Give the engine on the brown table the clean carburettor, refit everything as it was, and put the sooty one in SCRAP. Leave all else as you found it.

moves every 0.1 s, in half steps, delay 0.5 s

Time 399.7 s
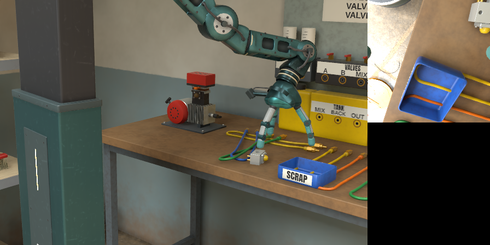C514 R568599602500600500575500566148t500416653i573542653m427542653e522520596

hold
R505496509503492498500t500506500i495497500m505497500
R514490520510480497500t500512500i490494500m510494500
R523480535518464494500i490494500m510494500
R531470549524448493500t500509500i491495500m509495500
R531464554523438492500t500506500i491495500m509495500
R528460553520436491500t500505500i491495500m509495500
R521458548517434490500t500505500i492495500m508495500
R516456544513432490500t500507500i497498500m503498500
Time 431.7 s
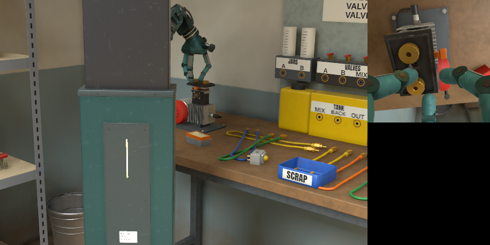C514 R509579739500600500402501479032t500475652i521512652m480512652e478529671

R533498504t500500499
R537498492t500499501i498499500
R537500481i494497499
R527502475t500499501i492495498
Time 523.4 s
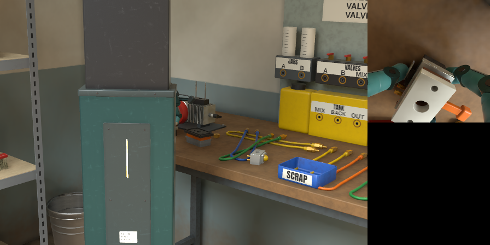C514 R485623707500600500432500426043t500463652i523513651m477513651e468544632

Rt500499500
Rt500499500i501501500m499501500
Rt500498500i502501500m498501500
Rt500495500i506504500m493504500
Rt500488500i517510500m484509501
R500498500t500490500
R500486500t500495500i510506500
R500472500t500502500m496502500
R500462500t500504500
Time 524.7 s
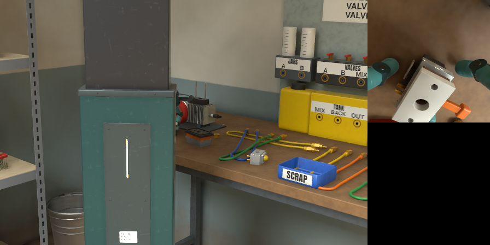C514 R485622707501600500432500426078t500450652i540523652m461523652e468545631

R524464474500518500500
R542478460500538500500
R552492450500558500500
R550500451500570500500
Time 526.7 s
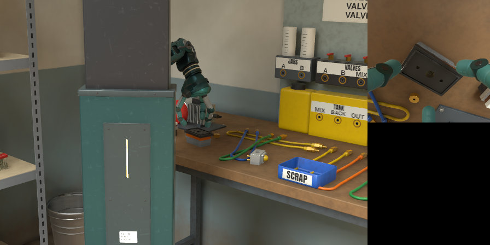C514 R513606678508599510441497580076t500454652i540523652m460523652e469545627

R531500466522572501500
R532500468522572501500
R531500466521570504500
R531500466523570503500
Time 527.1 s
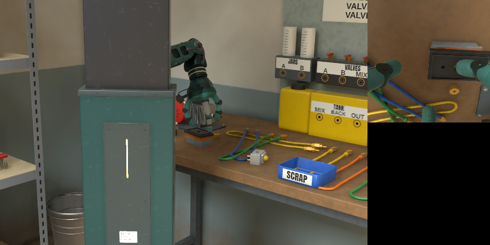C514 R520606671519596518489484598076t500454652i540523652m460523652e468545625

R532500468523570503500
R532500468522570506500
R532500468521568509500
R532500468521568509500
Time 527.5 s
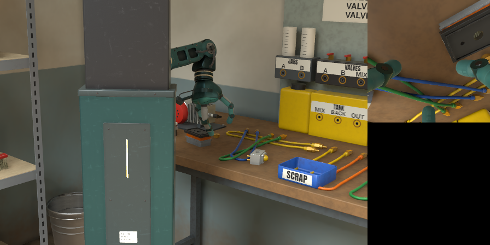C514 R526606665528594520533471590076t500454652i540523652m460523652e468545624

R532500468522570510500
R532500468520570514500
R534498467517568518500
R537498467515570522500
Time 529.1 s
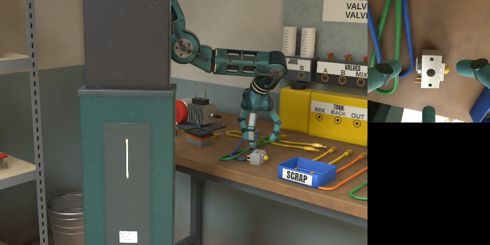C514 R557610634503600501560499420076t500454652i540523652m460523652e501538622

R499512503t500503500i498499500m502499500
R498522504t500505500i496498500m504498500
R499528503t500505500
R501526502t500505500i496498500m504498500
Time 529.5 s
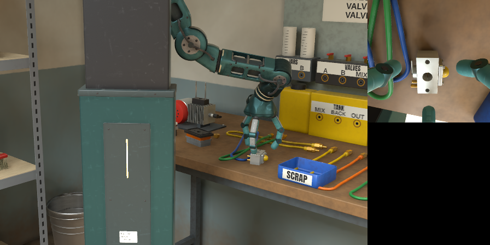C514 R557614633500600500558500419076t500454652i540523652m460523652e505536621

Rt500505500i496498500m504498500
R498504501t500505500i496498500m504498500
R500500500t500505500i496498500m504497500
Rt500505500i496498500m504497500
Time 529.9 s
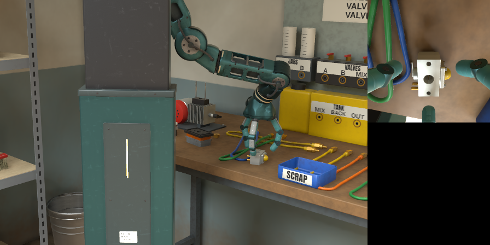C514 R557616633500600500558500419073t500456652i539523652m461523652e505536621

Rt500505500i496498500m504497500
Rt500505500i496498500m504497500
Rt500505500i497498500m505497500
Rt500502500i496498500m500500499
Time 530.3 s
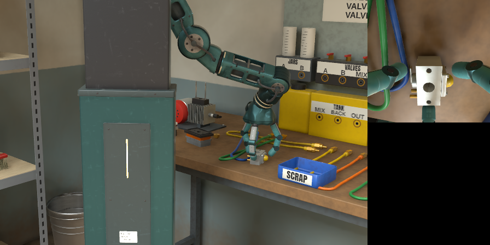C514 R557619634500600500558500419062t500462652i535520652m465520652e507535621

Rt500504499i495497499m506497498
Rt500512496i485491495m516491494
Rt500519492i476486489m526485489
Rt500520491i474485487m527485487
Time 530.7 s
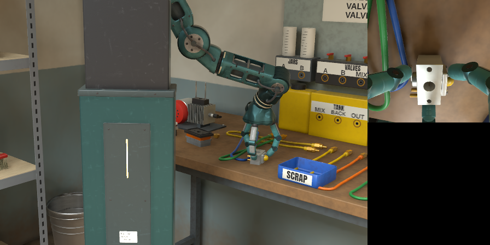C514 R557619634500600500558500419053t500467652i531518652m469518653e507535621

hold
Rm524486488
hold
hold
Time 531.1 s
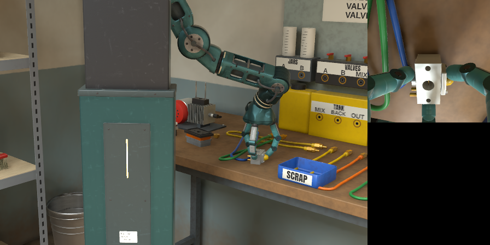C514 R557619634500600500558500419046t500471652i528516652m472516652e507535621

R500490500
R500474500
R498446501501494497500t500514494i475485487m524486488
R496424505501486490500
R493422508500474472500
R490430510499466454500
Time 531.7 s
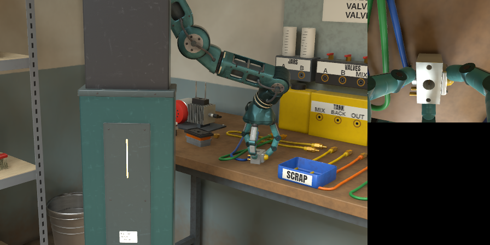C514 R557619634500600500558500419044t500472652i528516652m473515652e507535621

R486438512499462445500t500513494m525487488
R487438517496454445500m525487488
R485434522488444447500m525488488
R486436529480438449500m525488488
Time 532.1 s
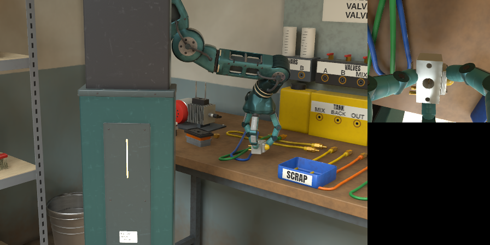C514 R557609634504600501562498421041t500476650i528516652m474515651e501538622

R484442532475436452500m525488488
R484450537472438459500m525488488
R482454540469440467500m525489488
R482456545468442472500m525489488
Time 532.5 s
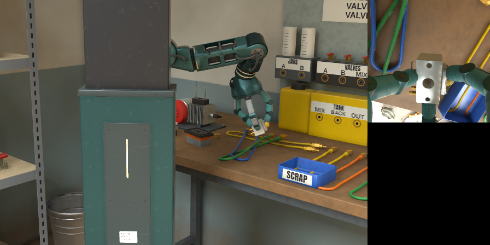C514 R556595637538592506576473441041t500476650i528516652m474515651e482544623

R480462549465442476500i474486487m526489488
R480468553466442478500t500513495i474486487m526489488
R478472554466444478500i474486487m526489488
R479476556467444479500i474486487m526490488
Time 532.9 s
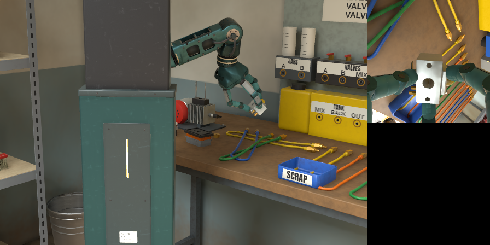C514 R553582643563577515578439485041t500476650i528516652m474515651e468545623

R478482559467444479500i474486487m526490488
R477486560467444482500i474486487m526490488
R477488560464444486500i474486487m526490488
R478490561462444490500i474486487m526490488
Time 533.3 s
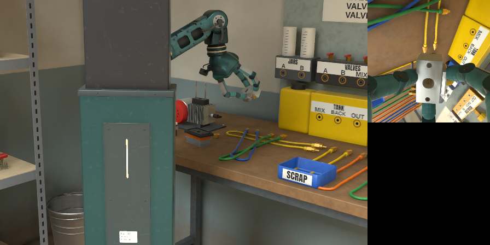C514 R549574654568569525561428532041t500476650i528516652m474515651e464545622

R479494563461442492500i474486487m526491488
R479498563460440495500i474486487m526491488
R479498563460440495500i473486487m526491488
R478498561460440495500i473486486m526491488
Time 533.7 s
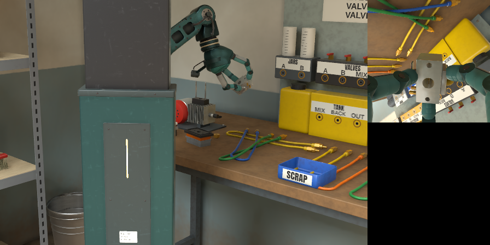C514 R544570666565567536530434569041t500476650i528516652m474515651e464545621

R479498563460438495500i473486486m526491488
R479498563460436498500t501512495i473486486m526492488
R477498564459434501500i473486486m526492488
R479498563460432502500i473486486m526492488
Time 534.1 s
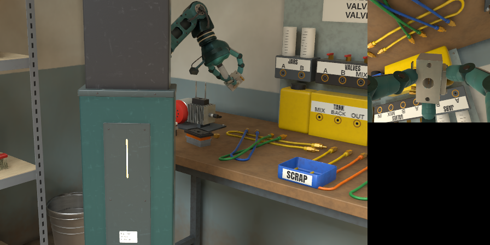C514 R539569679552575541492456590041t500476650i528516652m474515651e469545625

R479498563461432504500i473486486m526492489
R477498564462430506500t501512495i473486486m526492489
R477498564465428507500t501512495i473486486m526492489
R478498566467428507500t501512495i473486486m526493489
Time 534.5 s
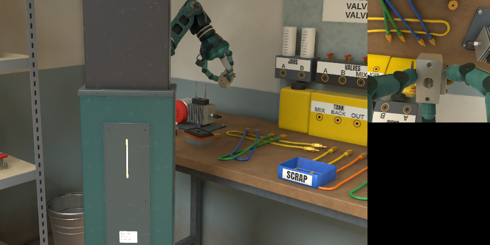C514 R534569692537585537451484586041t500476650i528516652m474515651e474544634

R478498566470428508500i473486486m526493489
R473498573474428508500t501511495i473486486m526493489
R467498583481428507500i473486486m526493489
R466498589489438504500i473486486m526493489
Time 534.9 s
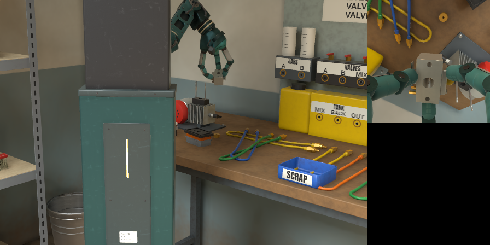C514 R529569706518595524415503553040t500476650i528516652m475515651e478541647

R466500589492454502500i473486486m526493489
R473512569497474502500t501511496i473486486m526493489
R484526541498488501500t501511496i473486486m526493489
R493526516t501511496i473486486m526494489
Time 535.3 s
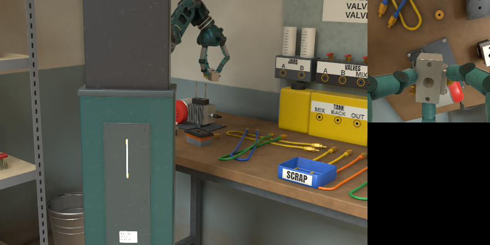C514 R524569720504600507400504502040t500476650i528516652m475515651e481536659

R498510504503500501500t501511495i473486485m526494489
Rt501511495i473486485m526494489
R501500497t501511495i473486485m526494489
Ri473486485m526494489
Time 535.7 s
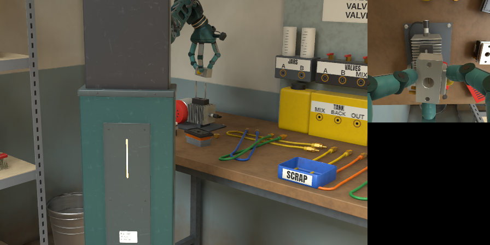C514 R517569737500600500405500468040t500476650i528516652m475515651e481529670

Ri472486485m526494489
R500500500499500498500t501510496i472486485m526494489
R497502502498498492500t501510496i472486485m526495489
R493502504497494488500t501510496i472486485m526495489
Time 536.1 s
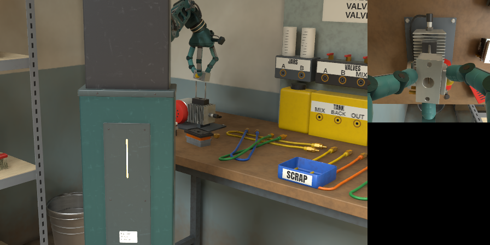C514 R516573739500600500406500466040t500476651i528516652m475515651e481529671

R490504503498492485500t501510496i472486485m526495489
R493506504498494485500t501510496i472486485m526495489
R495508503t501510496i472486485m526495489
R498510501t501510496i472486485m526495489
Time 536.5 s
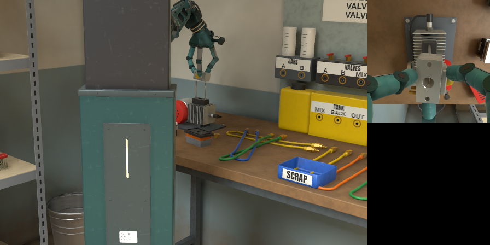C514 R516573739500600500406500466041t500476651i528516652m475515651e481529671

R499510498t501510496i472486485m526495490
R499508498t501510496i472486485m526496490
R500504500t501509496i472486485m526496490
Rt501509496i472486485m526496490
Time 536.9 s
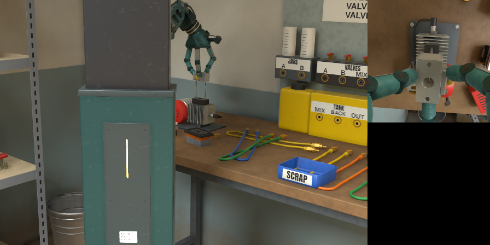C514 R515574740510599499408509462041t500476651i528516652m475515651e478530670

Rt501509496i472486485m526496490
Rt501509496i472486485m526496490
R500502500t501509497i472486485m526496490
R500518500t501509497i472486485m526496490
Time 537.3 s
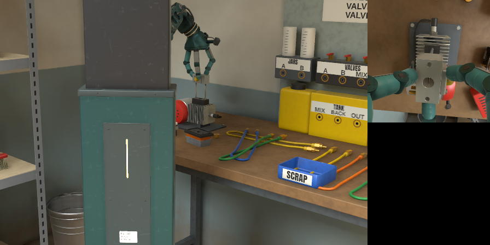C514 R515576740511599499408510462041t500476651i528516652m475515651e478530670

R499534498501500497500t501509497i472486485m526497490
R499546498t501509496i472486485m526497490
R500548500t501509496i472486485m526497490
R500544500t501509496i472486485m526497490
R500536500t501509496i472486484m526497490
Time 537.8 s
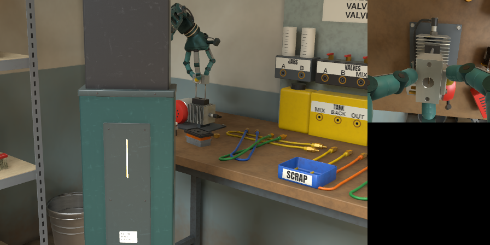C514 R515576740511599499408510462041t500476651i528516652m475515651e478530670

R500526500t501509496i472486484m526497490
R500516500502500499500t501509496i472486484m526497490
Rt501509496i472486484m526497490
Rt501509497i472486485m526497490
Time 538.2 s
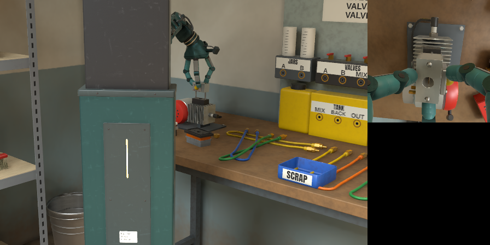C514 R515584740512599499408511462041t500476651i528516652m475515651e477531669

Rt501509497i472486485m526497490
Rt501509497i472486485m526497490
Rt501506498i479490491m518496494
Rt500502499i494497498m506499499
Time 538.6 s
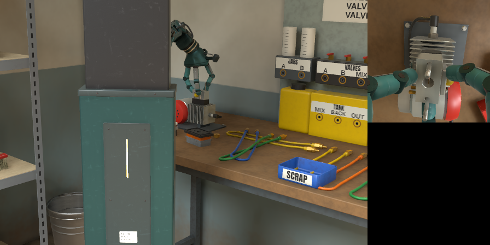C514 R515591740513599499408511462041t500476651i528516652m475515651e477531669

Rt500499500i501500500m499500500
R500500500t500498500i501501500m499501500
R500498500t500498500i501501500m498501500
R500486500t500498500i502501500m498501500
R500472500t500491500i505503500m494503500
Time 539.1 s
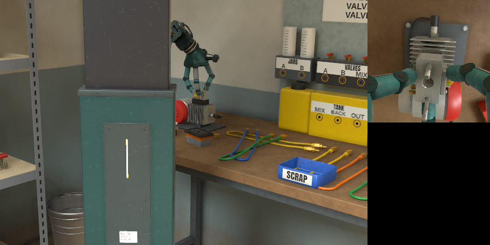C514 R515591740513599500408512462041t500475651i528516652m475515651e477531669

R500460500t500486501i509505500m491505501
R500454500t500487501i507504500
R500452500t500492501i503502500
R499454498
